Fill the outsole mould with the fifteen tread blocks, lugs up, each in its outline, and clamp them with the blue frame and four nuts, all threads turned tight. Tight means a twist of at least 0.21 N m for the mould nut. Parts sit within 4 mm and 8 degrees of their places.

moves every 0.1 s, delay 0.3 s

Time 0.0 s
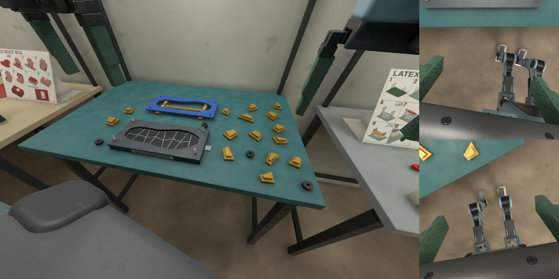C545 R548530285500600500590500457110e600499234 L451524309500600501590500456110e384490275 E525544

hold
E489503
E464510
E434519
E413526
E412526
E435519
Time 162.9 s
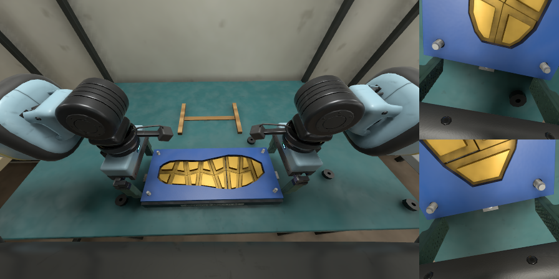C552 R547591291503600500498500600110e620541274 L456590289497600500502500400110e383548277 E500552

L509499500
R492500499 L509500500
R492501499 L508502500
R492502500 L508502499
L508501499
R492499500
L508499500
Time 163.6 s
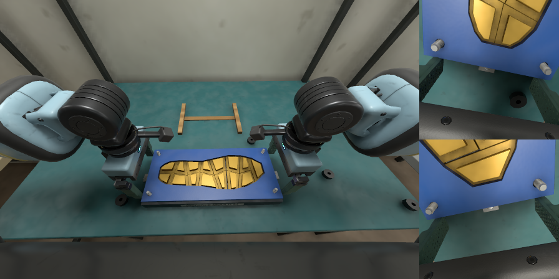C552 R547591291503600500498500600110e620542274 L456591289497600500502500400110e383549277 E500552

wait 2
R493498499 L507499500
R494498500 L506499500
R497498500 L503499500
R500498500 L500499500
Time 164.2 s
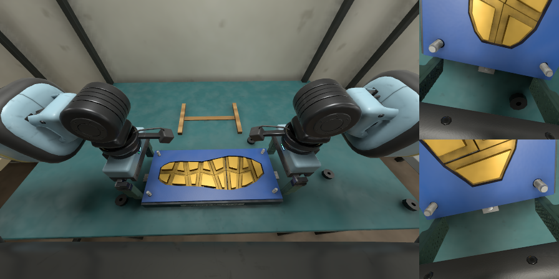C552 R547592291503600500498500600110e620542274 L456592289497600500502500400110e383549277 E500552

R503497500 L497497500
R504496500 L496496500
R503492500 L497492500
R501489500 L499488500
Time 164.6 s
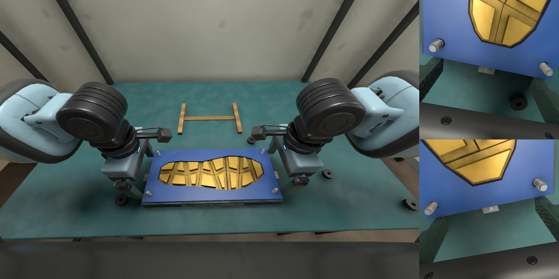C552 R547591291501600500498500600110e621542273 L456592289499600500502500400110e382549276 E500552

R500489500 L499489500
R500493500 L500493500
R500497500
hold
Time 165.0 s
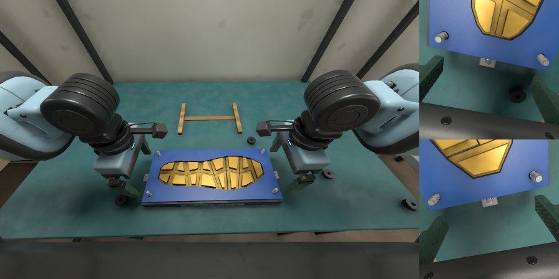C552 R548588291500600500498500600110e622541272 L455588289500600500502500400110e380548275 E500552

hold
R500496500 L500497500
R501492500 L499494500
R507485499 L495488499
R516479496 L489483498
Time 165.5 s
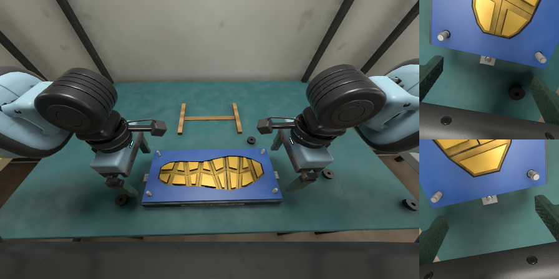C552 R548587291500600500498500600110e622540272 L455587289500600500502500400110e381547276 E500552

R531476492 L476479495
R545476489 L463478492
R553479486 L452479490
R556484485 L447481489
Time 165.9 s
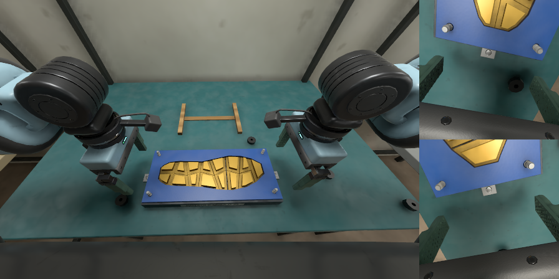C552 R551581290500600500498500600110e624538269 L453582289500600500502500400110e379545274 E500552

R558491485 L445486488
R558497485 L445493488
R558500485 L445498489
R558500486 L444499489
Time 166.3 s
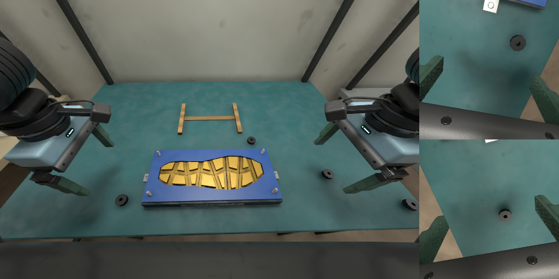C552 R572572285499600501498499600110e638537249 L434573285500600500502500400110e365541257 E500552

R552500487e506506451 L445500488500500500500
R544500489e503506463 L446500489
R529500493e501504477 L453500490
R515499497e500501490 L462500493
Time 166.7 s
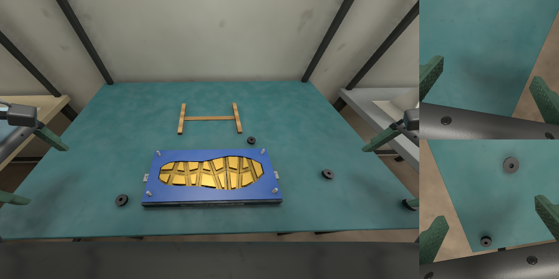C552 R597571278500600501498499600110e646539223 L410571280500600500502500400110e355540231 E500552

Re500501497 L475501496
R501500500 L487500498
hold
L499500500
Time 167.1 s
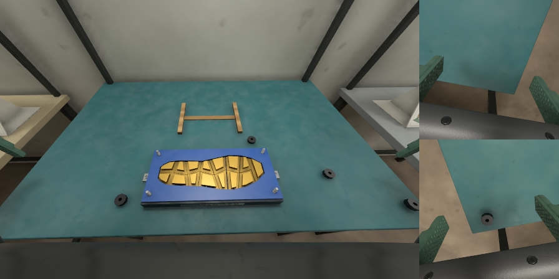C552 R611570275500600501498499600110e646540211 L390570276501600500502500400110e353538212 E500552

hold
L500500500
hold
B498496500
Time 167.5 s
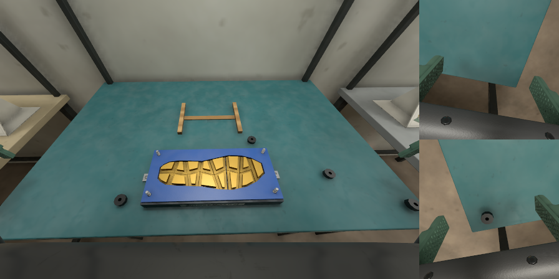C552 R611570274500600501498499600110e646540210 L386570275500600500502500400110e353538209 E500552

B494488501
B490479502
B488473503
B486470503
B486470503
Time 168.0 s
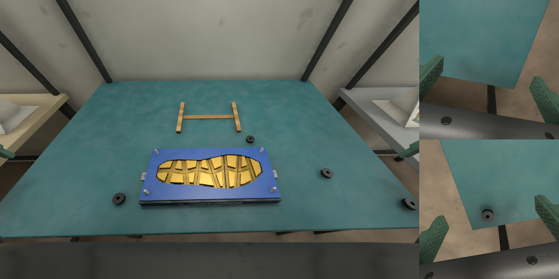C552 R611569274501600501498499600110e646540210 L386570275500600500501500400110e353538209 E500552

R500500500 B487472502
B489477502
B492485501
B497493501
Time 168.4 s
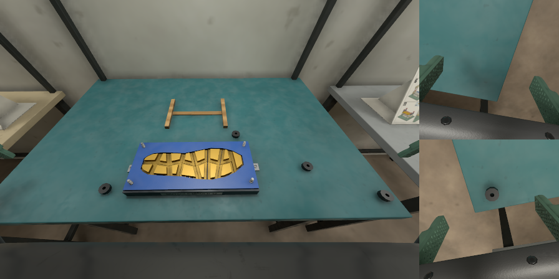C552 R611570274500600501498499600110e645540211 L386570275500600500502500400110e352538210 E500552

hold
hold
hold
hold
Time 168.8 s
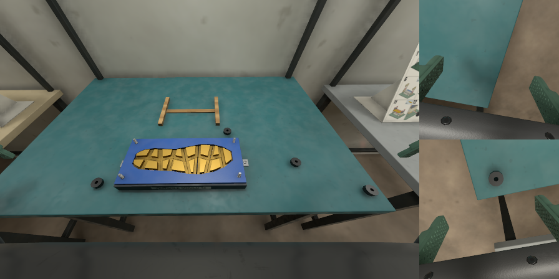C552 R611570275500600501498499600110e646540211 L386570275500600501502501400110e353538209 E500552

hold
hold
R497500502500498500460 L502500501500497500460
R493500504500495500460 L506500501500492500460
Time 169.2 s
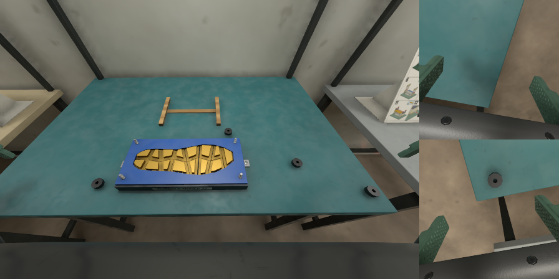C552 R611570274500600501498499600110e646540211 L386570275500600500502500400110e353538209 E500552

R483500510500488500460 L515500504500481500460
R472500515500481500460 L524500506500470500460
R466500519499476500469 L530501508500462500460
R464501520499475500500 L532500509500458501474
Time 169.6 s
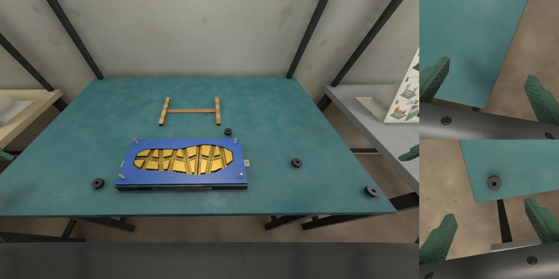C552 R609570276500600501493499600078e646540212 L388570275500600500510500401088e353538210 E500552

R464502520500474501500 L533501509500457500500
R464502520500474501500 L533504508500457500500
R463504520500474501500 L533507508500456500500
R462511521500474500500e484498542 L533513509500456500500e507504533
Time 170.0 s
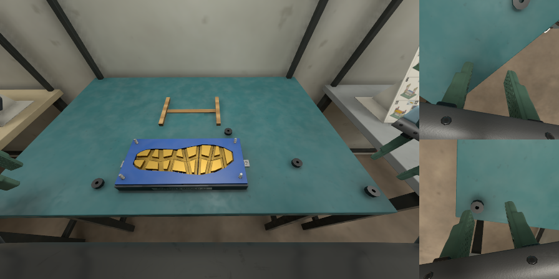C552 R594570284500600500459500591040e645539228 L401570279499600501562501422041e354539221 E500552

R460519522500473500500e482501541 L533520509500456500500
R464525520500475500500 L527525507500463500500
R469529517499478500500 L521528504500472499500
R480529511500486501500 L512528502500484499500
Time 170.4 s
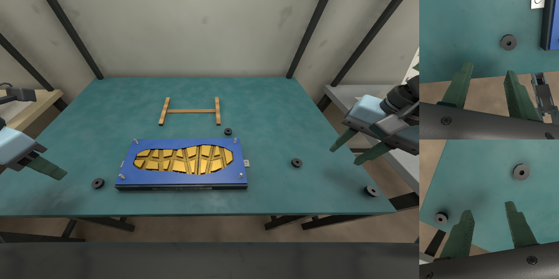C552 R578573293500600500427500568040e639538246 L415574282499600500597501475041e356542236 E500552

R490529505501493501500 L504527501500493500500
R497523501 L501520500
R500514500 L500512499
R501507500500500500500 L500506499
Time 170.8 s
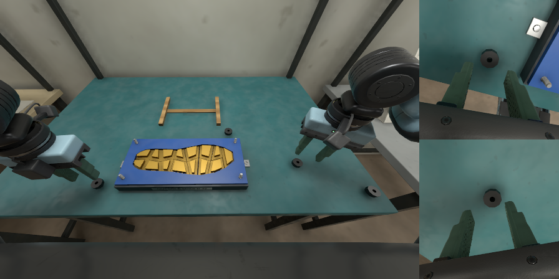C552 R567585299500600500411500546040e632542259 L423586284500600499600500509041e359545244 E500552

R500502500 L500502500
hold
hold
hold
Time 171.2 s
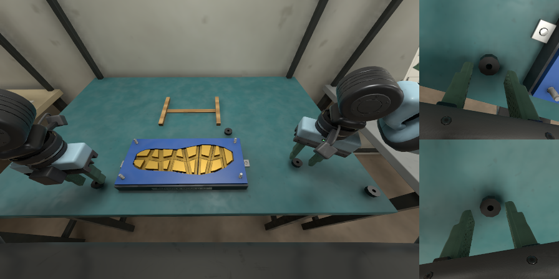C552 R567591299500600500410500545040e632545259 L423591284500600500600500510041e359547243 E500552

R500501500 L500501500500501500500
R500503501 L500503501
R500507501 L499506501500501500500
R500510501500499500500 L499510501501502500500
R500512500 L500512500
R500512500 L500512500
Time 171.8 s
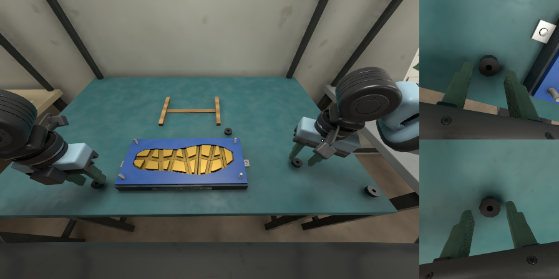C552 R567591299500600500411500545040e632545260 L423591284500600500600500509041e359548243 E500552

R500508500 L500508500
R500504500 L500504500
hold
hold
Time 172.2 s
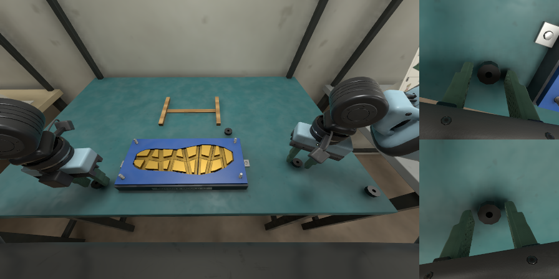C552 R567596300500600500410500544040e632547259 L423596284500600501600500507041e358549242 E500552

R500500500500500500474 L500500500500500500473
hold
hold
hold
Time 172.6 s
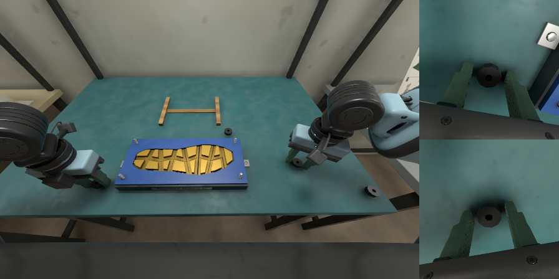C552 R567597300500600500410500544040e632548259 L423597284500600501600500507041e358549242 E500552

hold
hold
R499495500500499500500 L500495500500499500500
R496487501500497500500e498492504 L502488500500496500500
R488473504500491500500e490486514 L506475501500488500500e503491509
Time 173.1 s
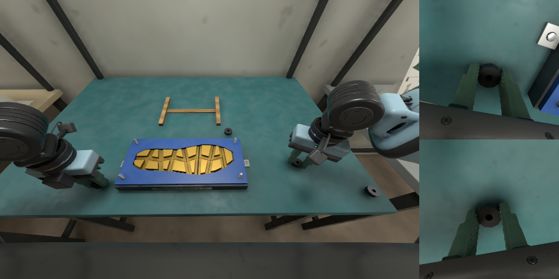C552 R567597300500600500410500544027e632548259 L423597284500600501600500507026e358549242 E500552

R479461508500483500500 L511465501499478500500
R468459511500475500500 L518461502499467500500
R461464513499470500500 L522464502500459500500
R457475514499467500500 L524473502500453500500e514482527
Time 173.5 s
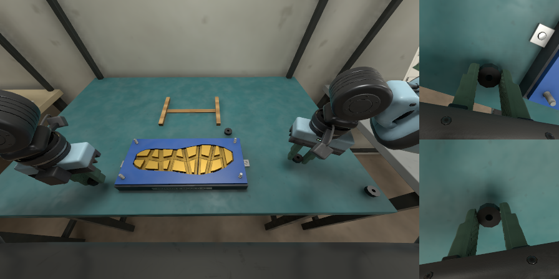C552 R563589301500600500406500535027e630545262 L424589285500600501598500520026e359548244 E500552

R456488514500465500500 L526485501500451500500e512469521
R455497514500464501500e463492527 L525494501500453500500e511472518
R454500514500464501500e462487524 L522498501500457500500e512483517
R456500514500466501500e462490521 L515500501500468500500e509494513
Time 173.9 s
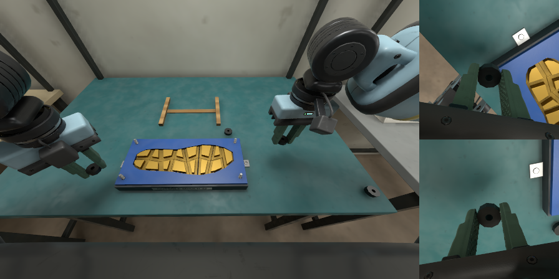C552 R546576306500600499400500490027e617539276 L434576285500600500568500573026e364542255 E500552

R460499513500469501500e463496518 L509500501501481500500
R470500509500476500500e473498512 L505500500500491499500
R481501506500485500500e483500507
R491500503500493500500 L500500500500500500500
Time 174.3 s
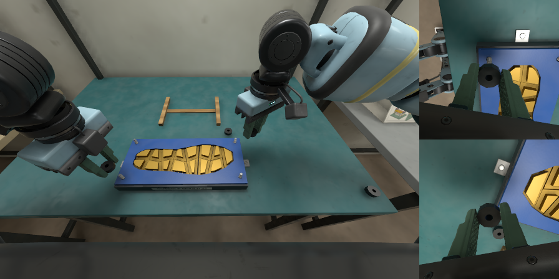C552 R527575312500600499419500442027e601535287 L442575285500600500521500598026e370534262 E500552

hold
hold
R501503500500500501500 L500503500
R500506500 L500506500
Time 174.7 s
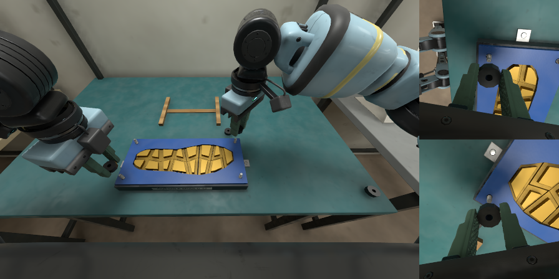C552 R520575315501600500432500427027e592534291 L443575286500600500516500599026e370533263 E500552

R500511500500500500500 L500511499
R500514500 L499515499
R500514500 L499515500
R500511500 L500511500
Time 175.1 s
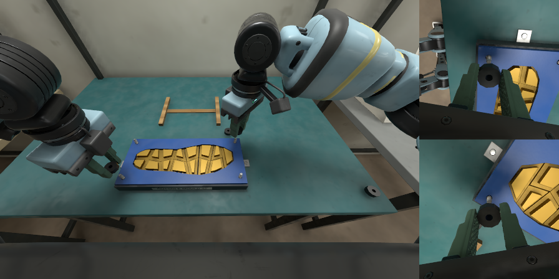C552 R520577315500600500432499427027e592535291 L443577286500600500516500599026e370534263 E500552

R500507500 L500506500
hold
hold
hold
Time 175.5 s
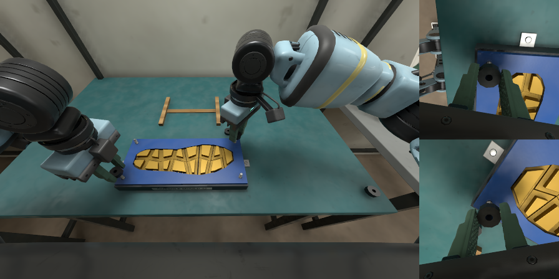C552 R520582315500600500432500427027e592538291 L443582285500600500516500599026e369537263 E500552

R500500500 L500501501
R500501500 L501502501
R499503500 L501503500
R499504500 L500503500
R500504500 L500504500
R500504500 L500504500
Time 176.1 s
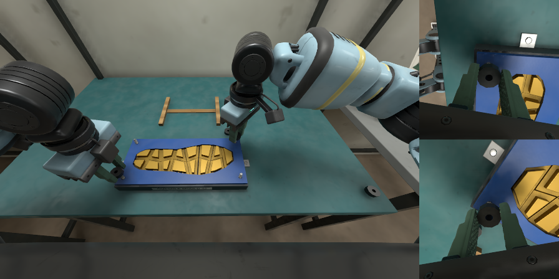C552 R520583315500600500432500427027e592539291 L443583286500600500516500599026e369537263 E500552

R500506500 L500505500
R500505500 L500505500
R500504500 L500504500
R500504500 L500504500
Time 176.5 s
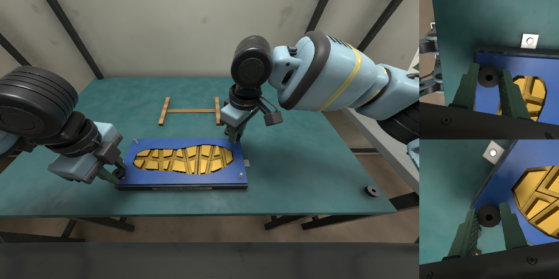C552 R520585315500600500432500427027e592540291 L443585286500600500516500599026e369538263 E500552

R500503500 L500504500
L500502500
hold
hold
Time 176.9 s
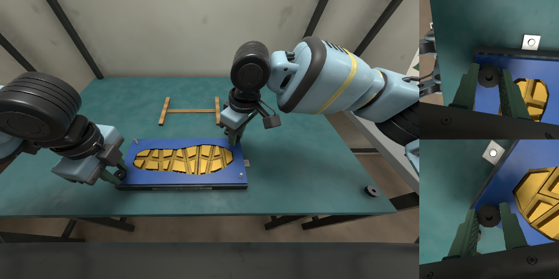C552 R520587315500600500432500427027e592541291 L443587286500600500516500599026e369539263 E500552

L500500500
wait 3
R499501500500515500500 L500501500500519500500
R499501500501531500500 L500502500500539500500
R499501500501544500500 L500502500500551499500
R499502500501553500500e500498500 L500502500500556499500e501503500
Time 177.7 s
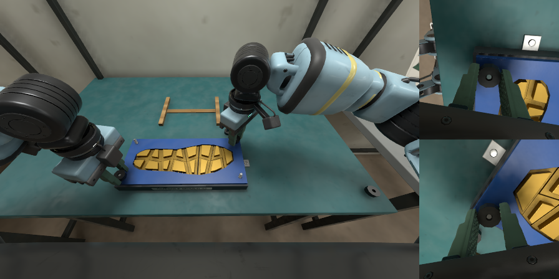C552 R520587315500600500430500429027e592541291 L443587285500600500519500598026e369539263 E500552

R499502500501558499500 L500502500500558499500
R500502500501559499500 L500502500499558499500e500500500
R500502500501558499500 L500502500499558499500
R500502500500558499500e500498500 L500502500499558499500
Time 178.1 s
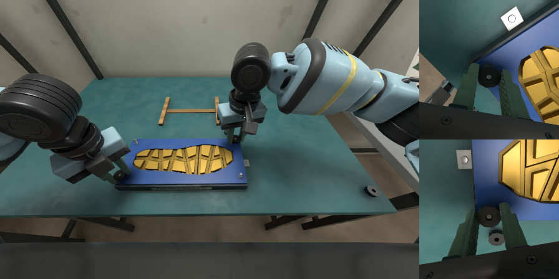C552 R520587315500600500401500488027e592541291 L443587286500600500581500559026e369540263 E500552

R500502500500558500500 L500502500499558499500
R500502500501558500500 L500502500499558499500
R500502500501559499500e500498500 L499502500499559499500e499502499
R500502500501558499500 L499502500499558499500
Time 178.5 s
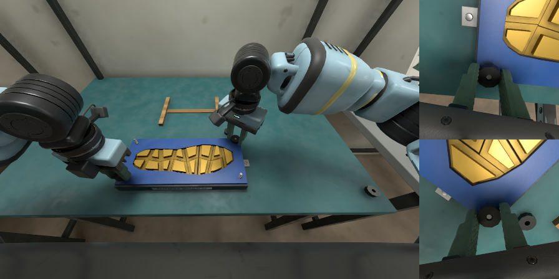C552 R520587315500600500426500567027e593540291 L443587286500600500598500478026e370541264 E500552

R500502500501558500500 L499502500499557499500
R500502500501558500500e501499500 L499502500499557499500e501502499
R500502499501558499500 L499502500499558500500
R500502499501558499500 L499502500499558500500
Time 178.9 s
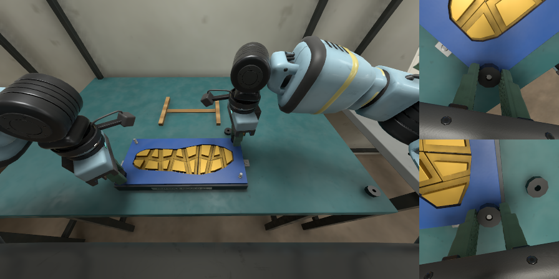C552 R520587315500600500502500600027e593539291 L443587286500600500547500412026e370542264 E500552

R500502499501558499500e500498500 L499502500499558500500e499503500
R500501499500557499500 L499502500499558500500
R500501499500558499500 L499502500499558500500
R500502499501558499500e500497500 L499502501499558500500e500501500
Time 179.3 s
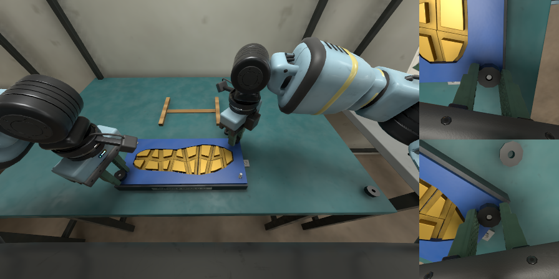C552 R520587315500600500577500564027e593540291 L443587286500600500465500406026e370543264 E500552

R500502499501558499500 L499502501499558500500
R499502499500558499500 L499502501500558500500
R499502499500559500500e499497500 L499502501500558500500e500502500
R499502499500558500500 L499502501500557500500
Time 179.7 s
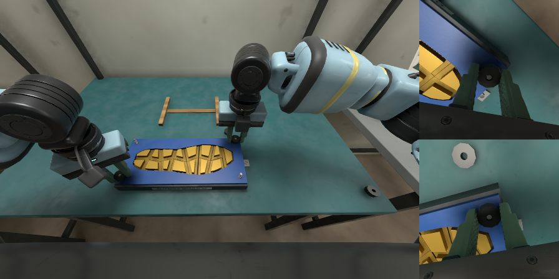C552 R520587315500600501599500486027e593539291 L443587286500600500406500465026e370544264 E500552

R499502499500556500500 L500502501500557499500
R499502499500549500500 L500502501499554499500e499500499
R499502499500540500510 L500502501499548499510
R499502500500525500509 L500502501499531499500
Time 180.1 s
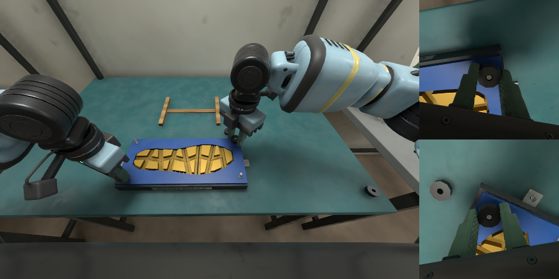C552 R520587315500600500554500416027e593537291 L443587286500600501412499547026e370544264 E500552

hold
R500500500 L500500500500502500500
L500500499
hold
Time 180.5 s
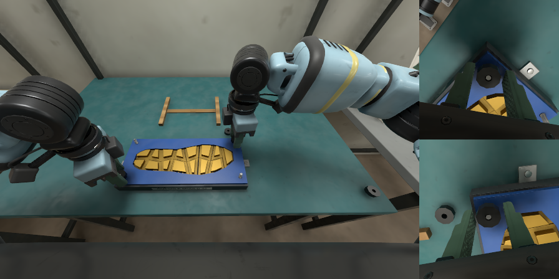C552 R520588315500600500508500400036e593537291 L443588286500600500451500587036e370545264 E500552

hold
R501500501500485500500e499496500 L500500500500478500500
R501499501500468500500 L500499500500456500500
R501499500500455500500 L500499500500446501500
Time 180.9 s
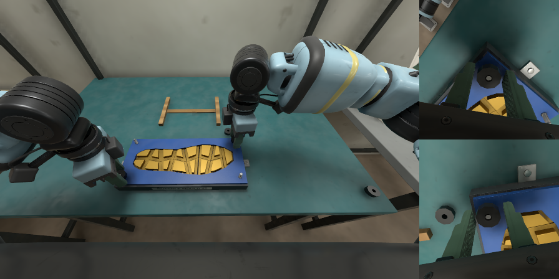C552 R520588315500600500508500400036e593537291 L443588286500600500452500588036e370545264 E500552

R501499500499447500500 L500499500500444501500
R501499500499443500500e500501500 L500499500500442500500e501496500
R500500500499443500500 L500500499500442500500
R500500500499442500500 L500500499500442501500
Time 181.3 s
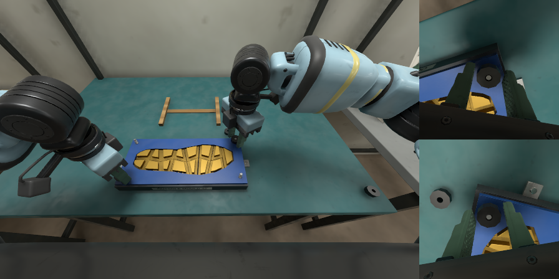C552 R520587315500600500555500417036e593537291 L443587286500600500410500543036e370545264 E500552

R499500500499442500500e501503500 L500500500500443501500
R500500500499443501500 L500500501500443501500e499497500
R500500500499443500500 L500500500500443501500
R500500500500443500500 L500500500501442501500
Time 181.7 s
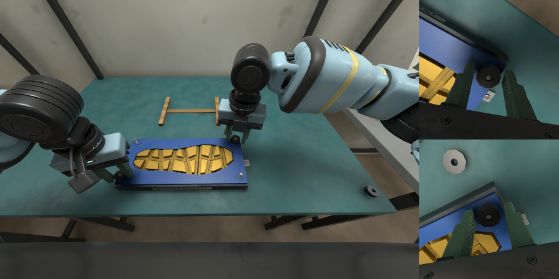C552 R520587315500600500599500487036e593538291 L443587285500600500408500460036e370544264 E500552

R500500500499443500500e500500500 L500500500501443500500e500498499
R500500500499442500500 L500500500500443500500
R500500500499443501500 L500500500500443500500
R500501500499442501500e500501500 L500500500500442501500e498495499
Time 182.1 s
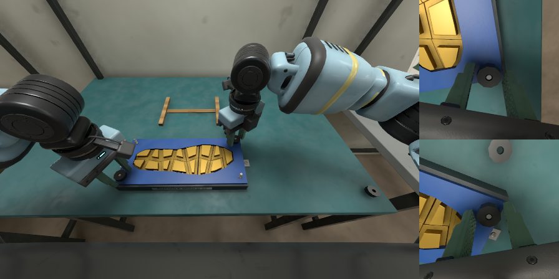C552 R520587315500600500575500566036e593539291 L443587285499600500470500405036e370543264 E500552

R500501501500442500500 L500500500500442501500
R500500500500442500500 L500500500500442500500
R500500500499443500500 L500501500500442500500
R500500500499442500500e500500500 L500500500500442500500
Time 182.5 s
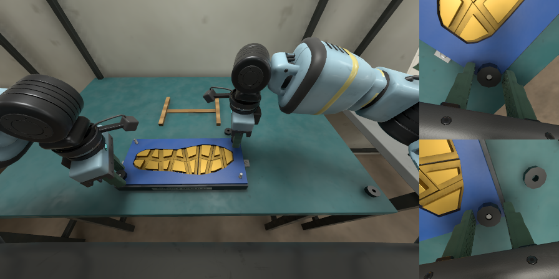C552 R520587315500600500500500600036e593540291 L443587285500600500551500414036e370542264 E500552

R500500500499443500500 L500500500500443501500
R500499500499443501500 L500500500500443501500e500495500
R500500500499442501500 L500500500500443500500
R500500500500444500500e500500500 L500500500501442500500
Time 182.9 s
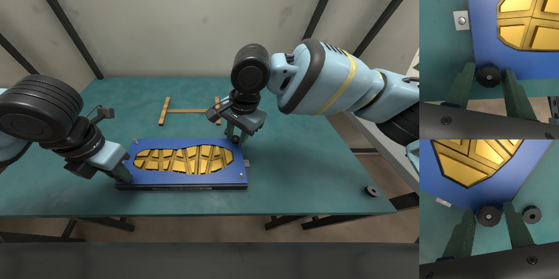C552 R520587315500600500425500566036e593541291 L443587285501600500598499482036e369542263 E500552

R500500500500452500500 L500500500500442501500
R500500500500461500500 L500500500500443501500
R500500500499477500500 L500500500500444500500e500496499
R500500500500491500483 L500500500501448500483
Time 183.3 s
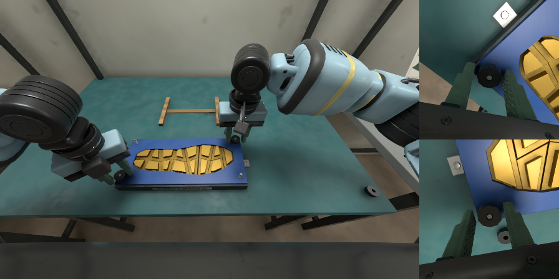C552 R520587315500600500401500490036e593541291 L443587285500600500578500562036e369541263 E500552

L500499500500467500500
L500500500500487500500
hold
hold
